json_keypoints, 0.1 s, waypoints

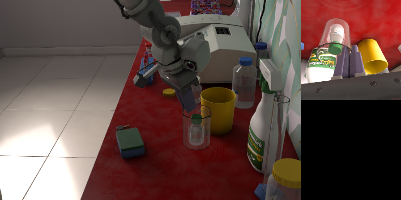R 632 -97 152, 32 -5 -95, 16 99 0, 6. Camera 94 -654 594, 53 70 -48, 78 -62 -6
{"arm": {"points": [594.1, -90.5, 265.1, 630.3, -109.4, 151.5, 634.6, -83.6, 151.6]}}

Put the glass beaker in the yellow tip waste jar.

{"arm": {"points": [626.3, -82.1, 318.7, 664.5, -94.0, 205.1, 665.6, -74.1, 205.1]}}
